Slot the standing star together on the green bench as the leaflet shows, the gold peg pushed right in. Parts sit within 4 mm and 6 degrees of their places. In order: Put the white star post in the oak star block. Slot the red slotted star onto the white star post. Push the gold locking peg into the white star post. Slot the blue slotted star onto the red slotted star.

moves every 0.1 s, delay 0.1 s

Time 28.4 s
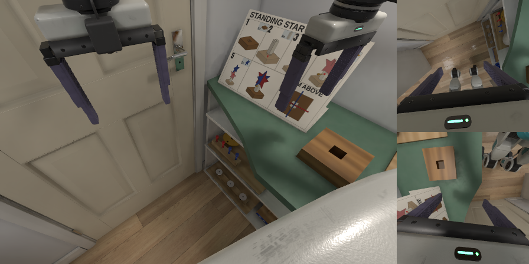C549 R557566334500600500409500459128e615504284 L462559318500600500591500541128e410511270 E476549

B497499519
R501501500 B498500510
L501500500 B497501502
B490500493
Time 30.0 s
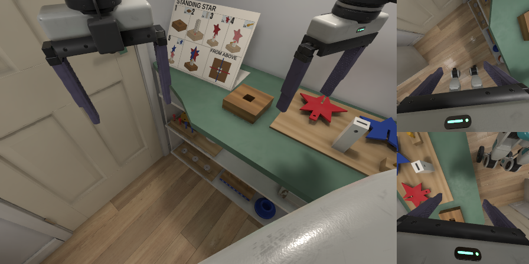C549 R557566334500600500409500459128e614506287 L463558318500600500591500541128e409511270 E476549

hold
R499501501
hold
hold
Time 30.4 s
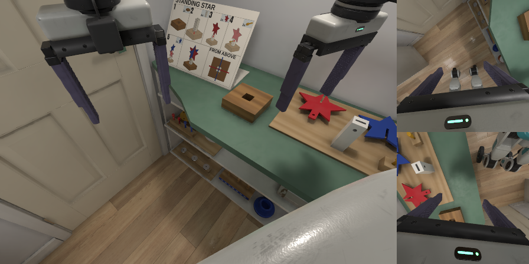C549 R557566334500600500409500459128e615505285 L462559318500600500591500541128e409511268 E476549

hold
hold
E493497
E470489
E438476
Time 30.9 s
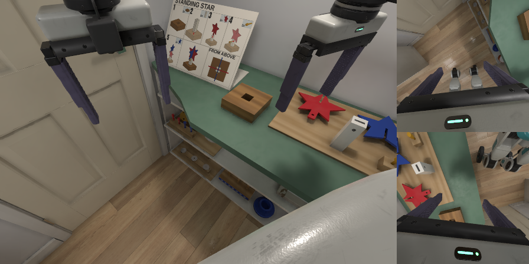C549 R557566334500600500409500459128e614505286 L462559318500600500591500541128e409511268 E475549

E408464
E392458
E396460
E420469
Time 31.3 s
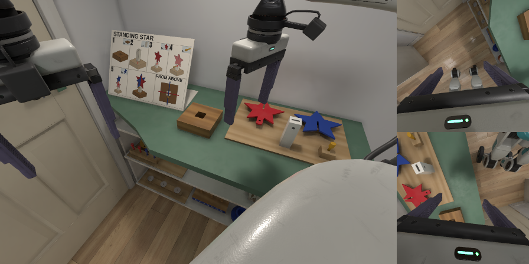C541 R519569347500600500427500431128e589507321 L435561301500600500572500569128e402514236 E456541

hold
hold
hold
hold
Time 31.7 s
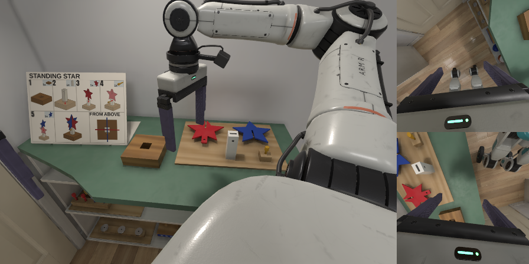C535 R487571348500600500449500414128e561510342 L418564281500600500551500586128e403516210 E441535

hold
hold
hold
R507503506500497500462 L496491494e500491493
R515505512500495500500 L493483488e500482486
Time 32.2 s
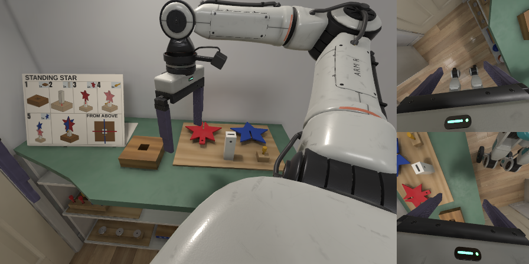C535 R486571349500600500450500414128e561510342 L418563280500600500551500586128e403516209 E440535

R517506514500495500500 L493481487e500482484
R515506513500495500500 L493484488e501484487
R515506513500495499500 L493486489e502486489
R515506513501495499500e498554509 L494485490e501489490
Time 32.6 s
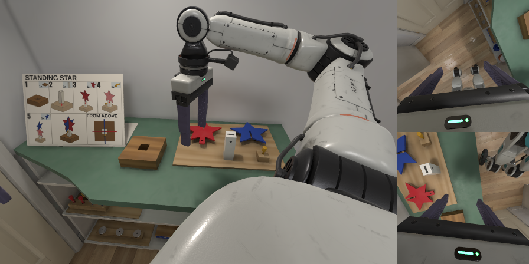C535 R493574354499600499457499410090e566522344 L414556275500600500551500586128e403508203 E440535

R512505510501496500500e491555510 L496489492
R508504506500497500500e496527503 L497494496e500500498
R507503505500498499500e503504498 L498498498e500496498
R507502504501498499500e505498498 L499498498
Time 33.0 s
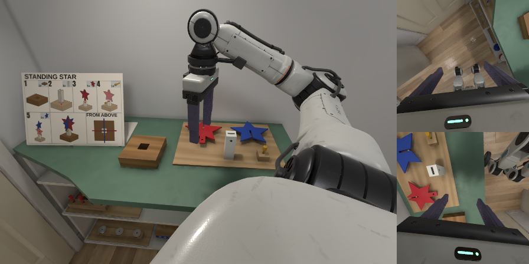C535 R498575358499600500462499407090e564541347 L413551272500600500551500586128e404506200 E440535

R506502504501498499500e505501498 L500499498
R505503505500498499500e504501499 L500498499
R505502505500498500500e504500498 L499498499e500500500
R506502504e505500497 L499498499e502496498
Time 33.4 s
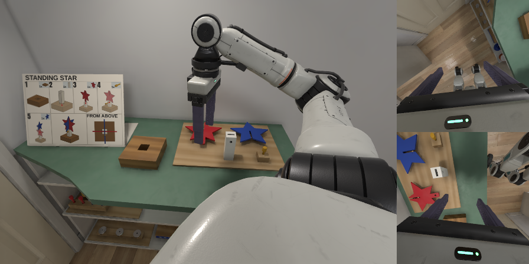C535 R500577360500600500465500406090e566542346 L412551271500600500551500586128e404505200 E440535

R506502504500499500500 L499498499
R505502505500498500500 L499497499
R505502505500498500500 L499498498
R505502504500498499500e504500498 Le500499499
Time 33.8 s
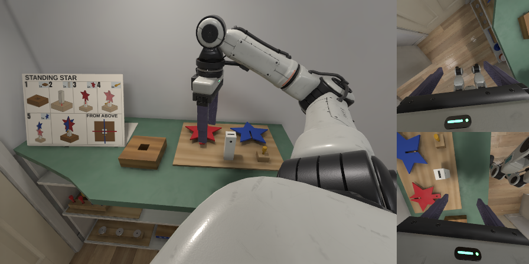C535 R503577362500600500468500405090e568542345 L412550271500600500551500586128e404503199 E440535

R505502504500498500500e504499498 L500499499
R506502504500498500500e504501498 L499498499
R506502505e503502498 L499498498e501496497
R506502505500498500500e503502498 L499498498e502494497
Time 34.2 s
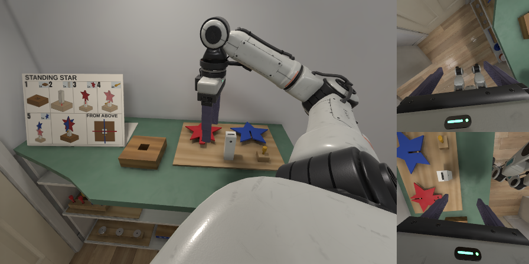C535 R505578364500600500470500405090e570543344 L412549270500600500551500586128e404503198 E440535

R516505514500494500500e509505494 Le501497498
R530512526500489500500e516509489
R535514529500488500500
R532512526501489500500
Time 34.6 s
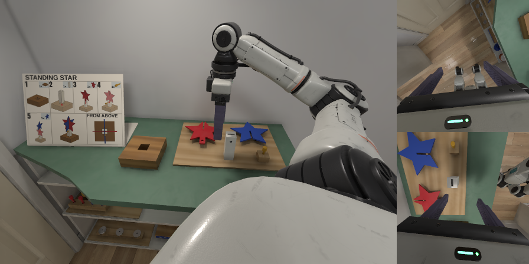C535 R514582372500600499482499402090e574545341 L411549270500600500551500586128e405501198 E440535

R524508520501492499500
R516506514501494499500
R509503508
hold
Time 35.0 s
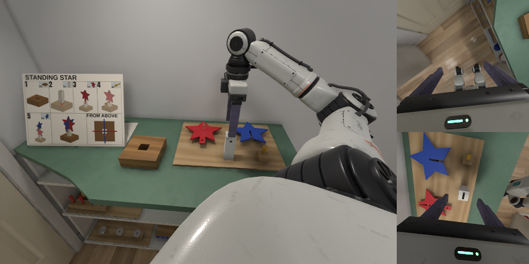C535 R524585380500600500493500400090e578549338 L412549270500600500551500586128e405501198 E440535

hold
hold
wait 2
R499500500
hold
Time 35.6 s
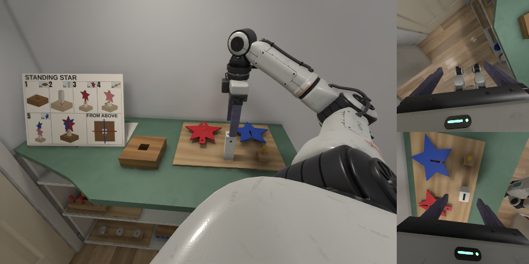C535 R524585380500600500493500400090e578549337 L412549270500600500551500586128e405501198 E440535

hold
R500509498500500500480
R501517496
R501521497
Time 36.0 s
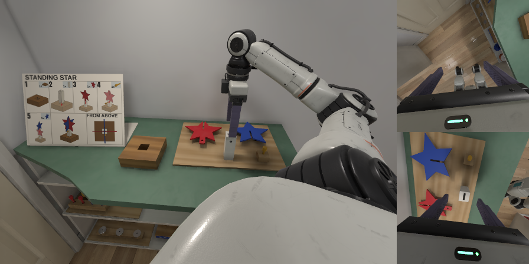C535 R524587380500600500493500400090e578549337 L412549270500600500551500586128e405501198 E440535

R500522499e503510495
R500522500
R500521500 L500500500
R500519500
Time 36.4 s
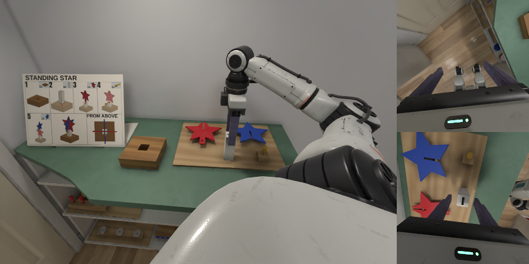C535 R524597379500600500493500400070e580553335 L412549270500600500551500586128e405502198 E440535

R500514501
R500508500
hold
hold
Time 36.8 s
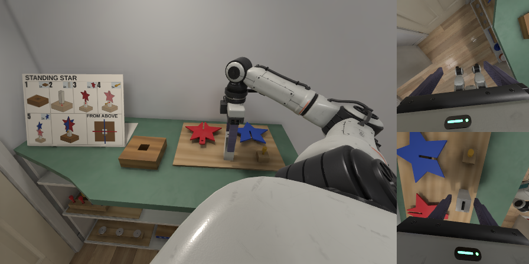C535 R524603379500600500493500400070e581555333 L412549270500600500551500586128e405502198 E440535

hold
R500500500499500500460
R500500500499500500460
R500500500500500500460
hold
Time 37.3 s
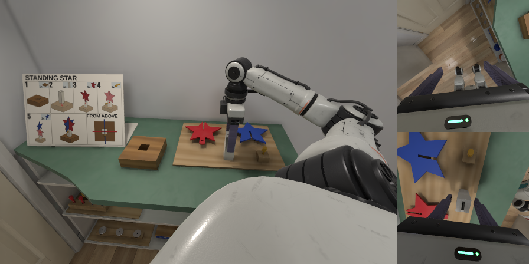C535 R524603379500600499493499400070e581555334 L412549270500600500551500586128e405502198 E440535

hold
hold
hold
hold
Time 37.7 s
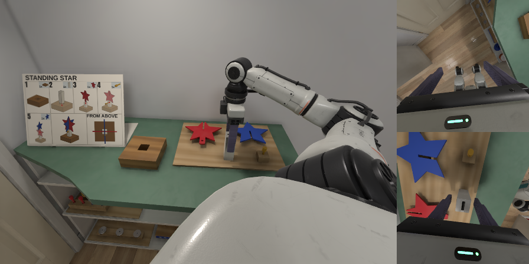C535 R524603379500600500493500400068e581555333 L412549270500600500551500586128e405502198 E440535

R500500500500500500460
R500500500500500500464
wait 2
R500494500
R499485500
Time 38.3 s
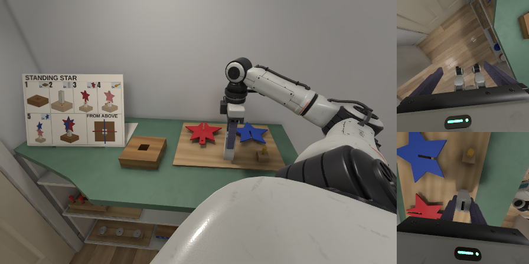C535 R524603379500600500493500400036e581555333 L412549270500600500551500586128e405502198 E440535

R493475501
R485467501
R474469501
R461479502500501500500
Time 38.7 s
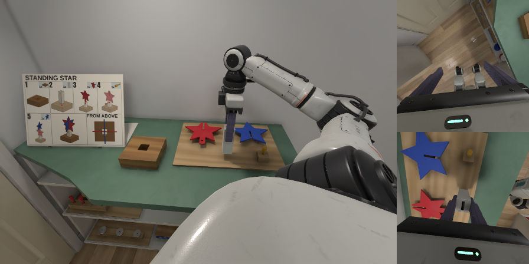C535 R521593379500600500493500400036e577552337 L412549270500600500551500586128e404502198 E440535

R453490503
R451496503
R450499502500501501500
R450500503
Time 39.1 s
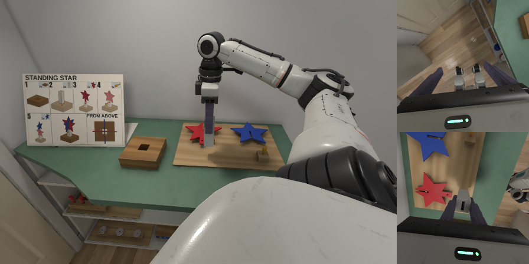C535 R502587380501600499492499400036e565539346 L412549270500600500551500586128e405502198 E440535

R450501503501501501500e463466510
R450500503501501501500
R450499503
R450501503500501501500e453475501
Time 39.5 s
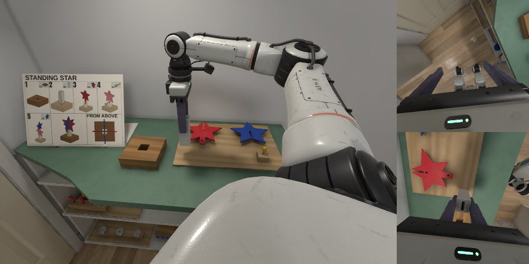C535 R480587382501600500490500400036e548524351 L412549270500600500551500586128e405502198 E440535

R450501503e450478498
R450500503500501501500e448482495
R453502503501501501500e450488493
R457505503e455499493
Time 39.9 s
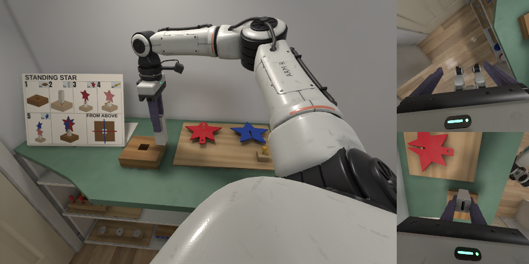C535 R458587383501600499489499401036e525514351 L412549270500600500551500586128e405501198 E440535

R466508503
R477509502
R487507501500501501500
hold
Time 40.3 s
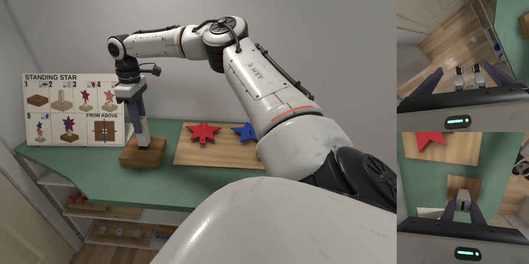C535 R443590384500600500488500401036e509515348 L412549270500600500551500586128e405501198 E440535

hold
R500500500
R500500500
R501501500
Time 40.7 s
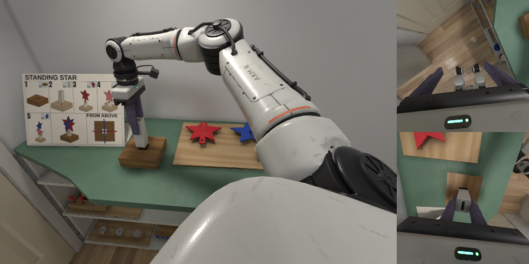C535 R442590384500600500488500401036e507516348 L412548270500600500551500586128e405501198 E440535

R502503500500499500500
R502504500
R502505500
R502505500
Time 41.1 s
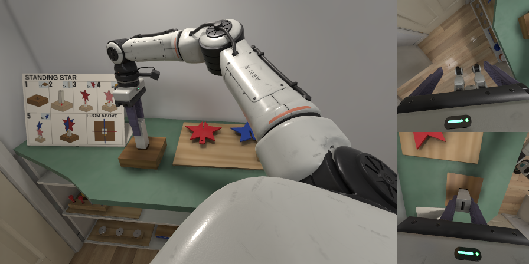C535 R442592384500600500488500401036e508516348 L412548270500600500551500586128e405501198 E440535

R501505500
R500505500
R500506500
R500506499
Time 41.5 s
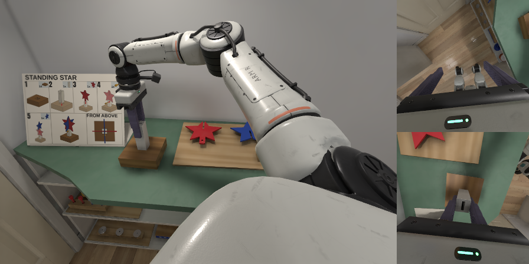C535 R442594384500600500488500401036e508517349 L412548270500600500551500586128e405501198 E440535

R500505500
R500505500
R500505500
R500506500501500500500
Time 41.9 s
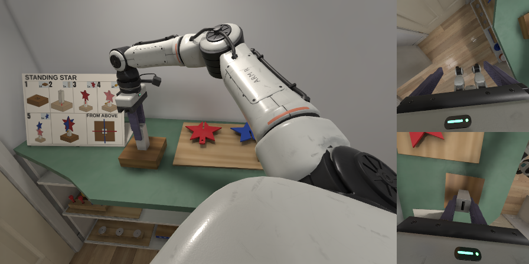C535 R442597384500600500488499401036e508518349 L412548270500600500551500586128e405501198 E440535

R500505500
R500505500
R500505500
R500505500
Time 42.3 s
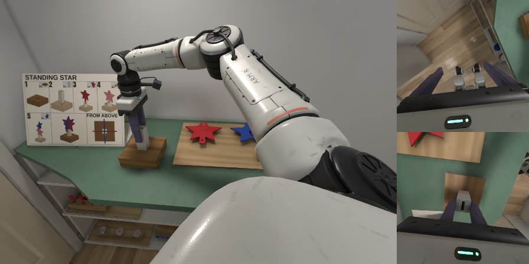C535 R442599384500600500488500401036e508518349 L412548270500600500551500586128e405501198 E440535

R500505500
R500506500
R500506500
R500504500e498498499
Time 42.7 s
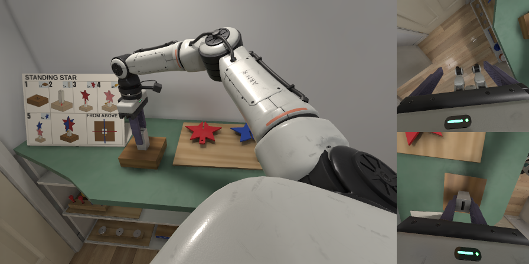C535 R442602384500600500488500401036e508519349 L412548270500600500551500586128e405501198 E440535

hold
hold
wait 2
R500502500500500500540
R500501500500500500540
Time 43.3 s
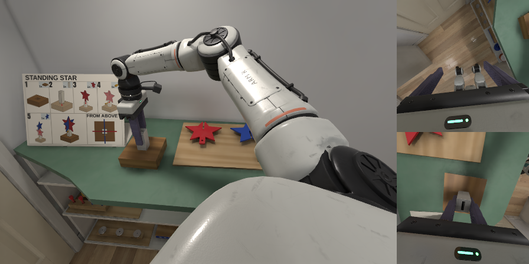C535 R442602384500600500489500401036e507519349 L412549270500600500551500586128e405501198 E440535

R500501500500500500540
R500498500500499500540
R500488500500496500540
R500477500500493500539
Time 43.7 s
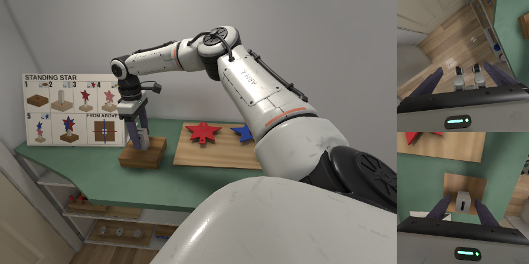C535 R442602384500600500489500401076e507519349 L412549270500600500551500586128e405501198 E440535

R503469501500489500500
R506468503500485500500
R513479507500483500500
R519494509500483500500
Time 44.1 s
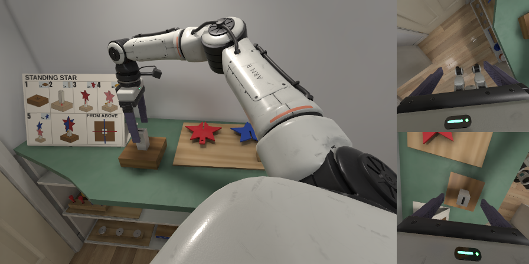C535 R444590384500600501506501400115e509515348 L412549270500600500551500586128e405501198 E440535

R523504511500482500500
R525508513500482500500
R525509512500482499500e517501503
R525510512500482499500e516500502
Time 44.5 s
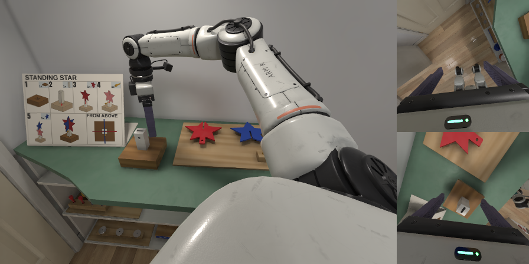C535 R453590389499600500533501406115e518515350 L412549270500600500551500586128e405501198 E440535

R525509512500482500500
R526510513500482500500
R525510513500482500500
R525509512500483500500
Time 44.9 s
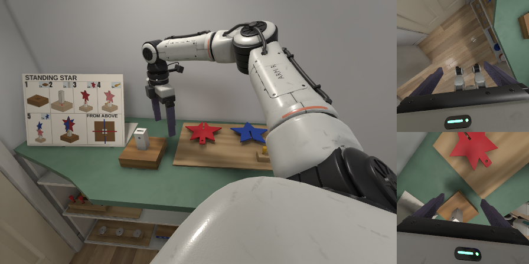C535 R465594395500600500558500418115e526517352 L412549270500600500551500586128e405502198 E440535

R525509512500483500500e514502501
R525509513500482499500
R525509513500482499500
R526510512500482500500
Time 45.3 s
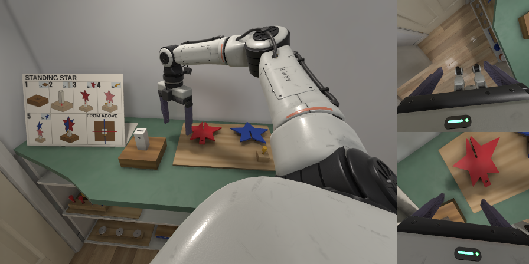C535 R476598400500600500578500437115e533519352 L412549270500600500551500586128e405502198 E440535

R526510512500482500500
R525509513500482500500
R525509513500482500500
R525510512500482500500
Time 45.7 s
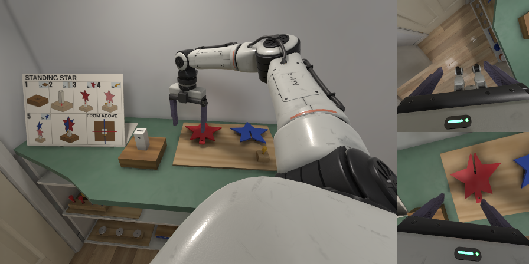C535 R487602405500600500592500461115e539523353 L412549270500600500551500586128e405502198 E440535

R524509511501484500500
R521508511501486500500e507501499
R515505508500488499500
R510503505500492499500
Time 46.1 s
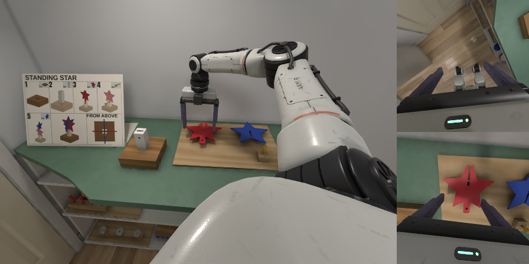C535 R498606410499600500599501485115e544525352 L412549270500600500551500586128e404502198 E440535

R505502502
R502501501500499500500
hold
hold
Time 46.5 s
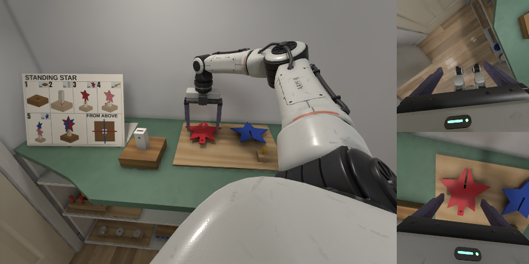C535 R501607412500600500600500493115e544526352 L412549270500600500551500586128e405501198 E440535

R500507500
R501514499
R501519499
R500519500e496501500
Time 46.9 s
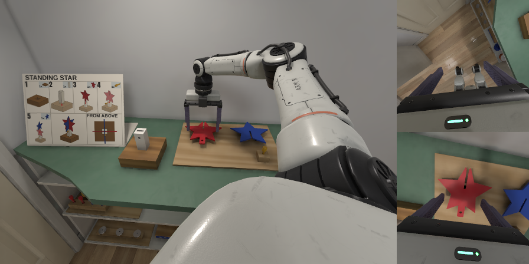C535 R501610412500600500600500493115e544526353 L412549270500600500551500586128e405501198 E440535

R500516500e495499500
R500512500e496501501
Re499501500
hold
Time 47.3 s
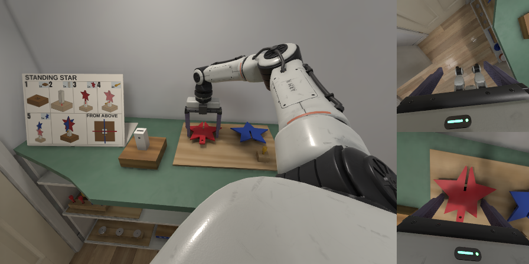C535 R501618411500600500600500493115e542527353 L412549270500600500551500586128e405501198 E440535

R500500500
hold
R500500500501500500460
R500500500501500500460
R500500500500500500460
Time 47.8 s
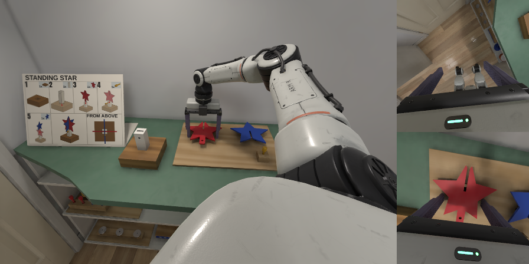C535 R501618411500600500600500493115e542527353 L412549270500600500551500586128e405502198 E440535

R500500500499500500460
R500500500500500500460
R500500500500500500490
R500498500500500500490
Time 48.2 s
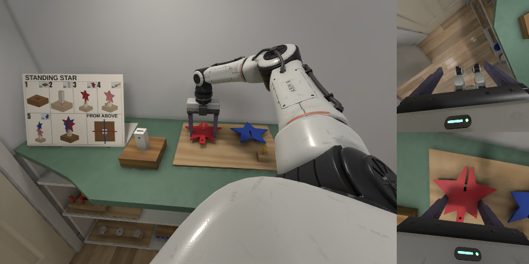C535 R501618411500600500600500493089e542527353 L412549270500600500551500586128e405502198 E440535

R500489500500500500490
R502478500501500500500
R509470497505498500500
R517468494508497500500
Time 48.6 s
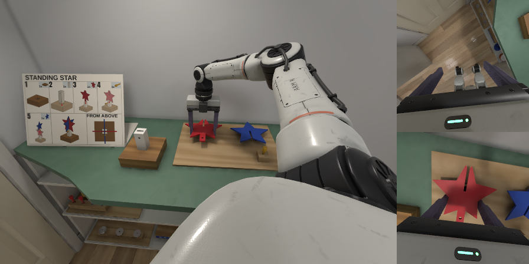C535 R501613411500600501600500493089e544526352 L412549270500600500551500586128e405502198 E440535

R521475492510496501500
R524484492512495501500e548568483
R524489492514494500500e536578478
R526490492515495500500
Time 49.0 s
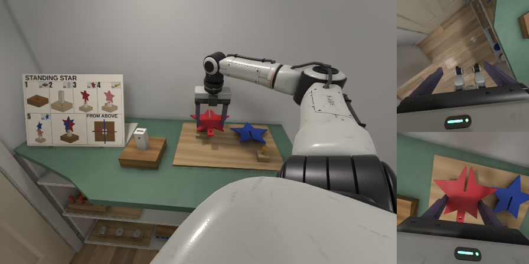C535 R509602409497599517600503500089e565542346 L412549270500600500551500586128e405502198 E440535

R527489491514496500500
R528490491514496500500
R526492489515496499500
R523495486515498499500
